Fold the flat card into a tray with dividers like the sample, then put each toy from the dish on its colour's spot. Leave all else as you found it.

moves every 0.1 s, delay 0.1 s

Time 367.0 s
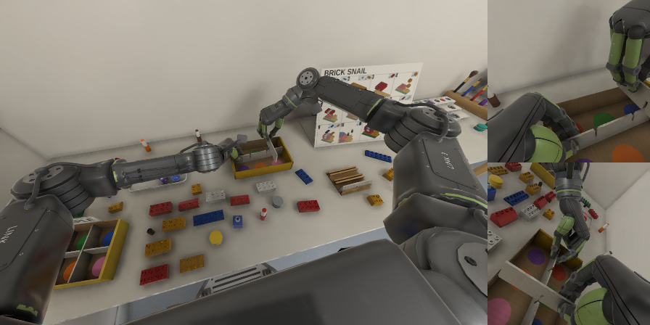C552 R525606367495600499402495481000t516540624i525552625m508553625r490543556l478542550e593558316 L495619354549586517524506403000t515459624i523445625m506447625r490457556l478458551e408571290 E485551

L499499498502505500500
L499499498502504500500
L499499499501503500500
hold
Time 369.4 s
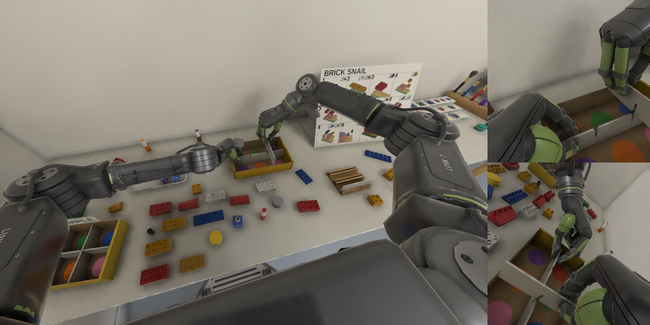C552 R524610366493600499402492482000t516540624i525552625m508553625r490543556l478542550e594560315 L495619353550585517515510402000t515459624i523445625m506447625r490457556l478458551e406571288 E485551

R499504499
R499504499
R499504499
R499504499
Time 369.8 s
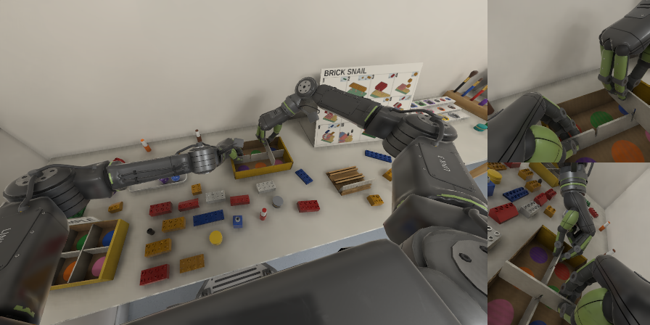C552 R524612366493600499402492482000t516540624i525552625m508553625r490543556l478542550e594561315 L495619353550585517515510402000t515459624i523445625m506447625r490457556l478458551e406571288 E485551

R500505499
R500505499
R499504499
R499504499
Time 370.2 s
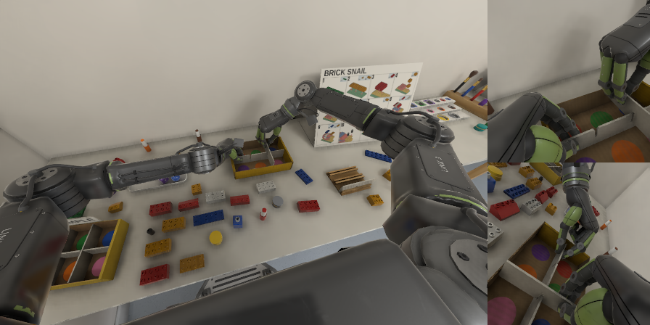C552 R524615366493600499402492482000t516540624i525552625m508553625r490543556l478542550e594562315 L495619353550585517515510402000t515459624i523445625m506447625r490457556l478458551e406571288 E485551

R499504499
R499504499
R499504498
R500504498
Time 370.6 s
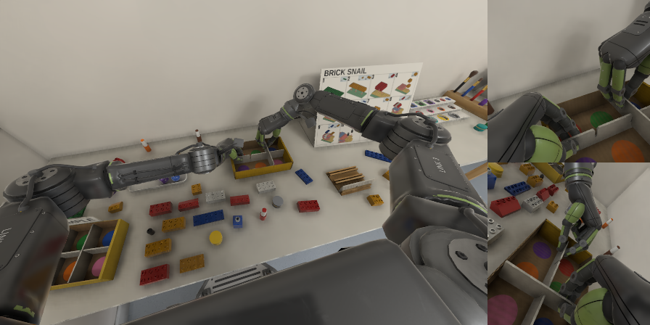C552 R524617366493600499402492482000t516540624i525552625m508553625r490543556l478542550e593563315 L495619353550585517515510402000t515459624i523445625m506447625r490457556l478458551e406571288 E485551

R500504499
R499504499
R499505499
R499504499
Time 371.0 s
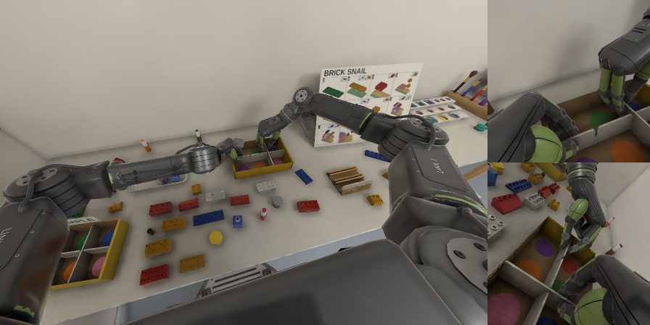C551 R524620366493600499402492482000t516540624i525552625m508553625r490543556l478542550e593564315 L495619353550585517515510402000t515459624i523445625m506447625r490457556l478458551e406571288 E485551

R499502499
Lt500486495i499507497m500508496
hold
hold
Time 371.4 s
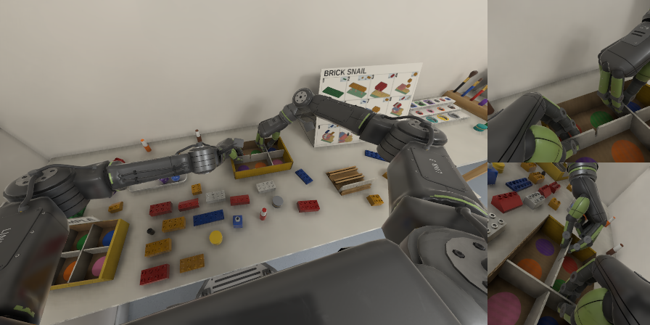C551 R524620366492600499402492482000t516540624i525552625m508553625r490543556l478542550e593565315 L495619353550585517515510402000t515459624i523446625m506447625r490457556l478458551e406571289 E485551

R500500499t502510497i498495498m499495498 Lt500493497i499503499m500504498
R499499499t499500500i500499500m500499500e499497501 L499498499t500499500i499500500m499500500
Rt500498500i500502500m500502500 Lt500502500i500497500m500498500
Rt500496500i500504500m500504500 Lt500504500i500496500m500496500
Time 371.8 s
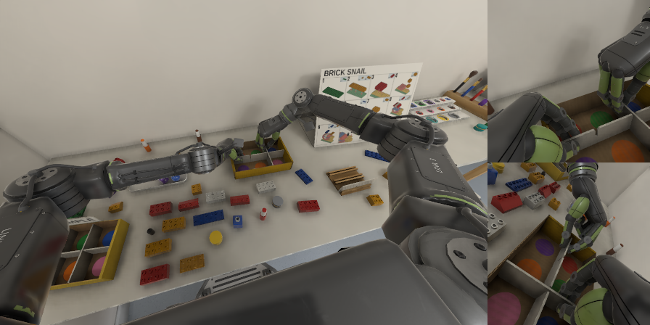C551 R523620366492600499402492482000t516538624i525553626m508553625r490543556l478542550e593564316 L495619353550585517515510402000t515461625i523445625m506446625r490457556l478458551e406571289 E485551

R500499499t500494500i501508500m500508500r500499502l500499501 Lt500509500i500491500m500491500r500501502l500501501
Rt499493500i500508500m499507500r500497503l501498505 Li500494500r500503503l501503503
Rt499497500i499505500r500498506l500499504 Lt500505500r500502506l501502505
Rm499501500r500499504l501498504 Lr500501504l500501503
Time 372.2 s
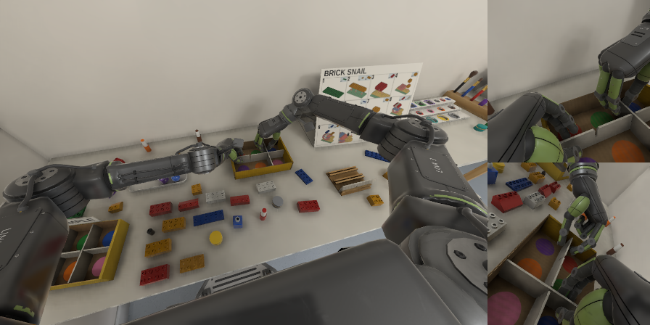C552 R524621366493600499402492482014t516532624i525561625m507561625r490541558l478540553e593564315 L495619353550585517515510402016t515469625i523437625m506438625r490460558l478460553e406571288 E485551

Ri499500500r500500503l500499504 Lr500500503l500500502
Rr500500502l501499504 Lr500500502l500500502
Rr500500502 Lr500500502
R499498499r500500502 L500498498r500500502
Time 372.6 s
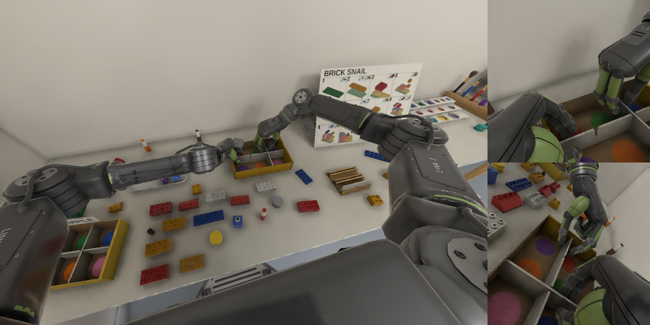C552 R524621366493600499402492482014t515532624i524561625m507561625r490540563l479539558e593564315 L495619353550585517515510402017t515469625i523437625m506437626r490460562l478461556e406571288 E485551

R499495498r500500502l500500501 L500495498r500500502l501500502
R499490498r500500502 L500491499r500500502
R500484499r500500502 L499485499r500500502
R500480499 L499480499l500500501e498485503
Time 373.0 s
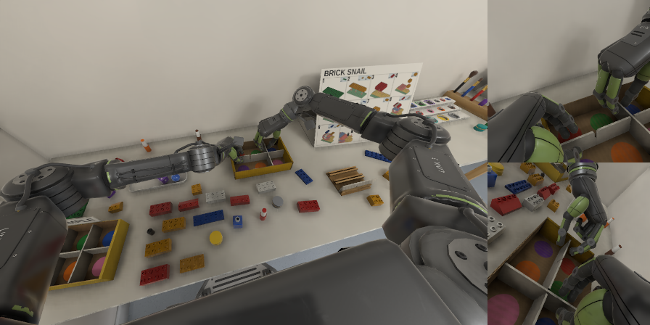C552 R524618366493600499402492482014t515532624i524561625m507561625r490540565l478539559e593563315 L495616353550585517515510402017t515469625i523437625m506437626r490460565l479461558e406570289 E485551

R502478497 L498475498499500504500l500500501
R505476496t500498500i500502500m500503500 L495471496497499508500t500506500i501494500m500494500
R511473493 L486469489496499510500t500507500i501493500m500493500
R518470490500502500500i500502500e517487489 L475470481496500510500
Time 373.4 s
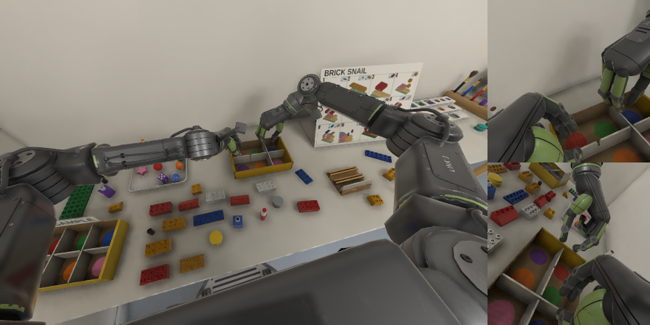C552 R525608365493600499402492482016t515532624i524562625m507562625r490540566l478539559e595560315 L494605352543589515515509402022t515472625i524435625m506434626r490460566l479461559e406561290 E485551

R527477486501509501500e529486479 L466475475497500510500i500497500
R534486482501515502500e538491467 L462481473497500510500e475475483
R538494479501518502500 L461484472496500510500e475476480
R538497480501519502500 L461484472496500510500e476477478
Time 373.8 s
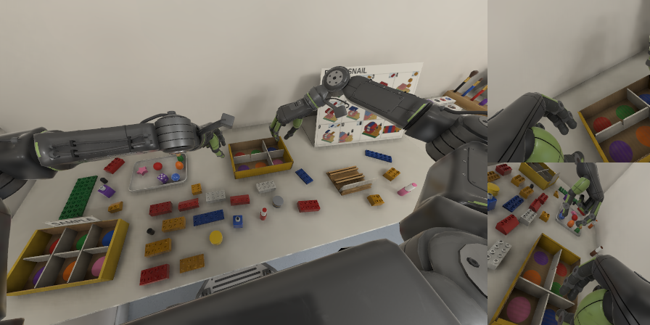C551 R538600359491600502400491498018t515530624i524563625m507564625r490540566l478539559e608555305 L479595342529595511515506401031t515476625i524430625m506430626r490460566l479461559e397548286 E485551

R538500480501519502500 L460485472496500510500
R538499480501518502500 L460484473496499510500
R538499480501518502500 L462486474496499510500
R538499480501519503500 L465487476496500510500
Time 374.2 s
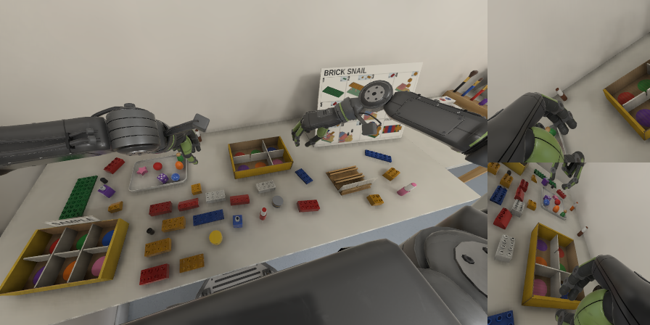C551 R555599350489599507404488526018t515530624i524563625m507564625r490540566l478539559e622552284 L461588330515599506515503401031t515476625i524430625m506430626r490460566l479461559e387540276 E485551

R539500480501519503500 L472489481496500510500
R539499480501519502500 L480492486496500509500e496487491
R538499480501518502500 L489496492498500506500
R538499480501518502500
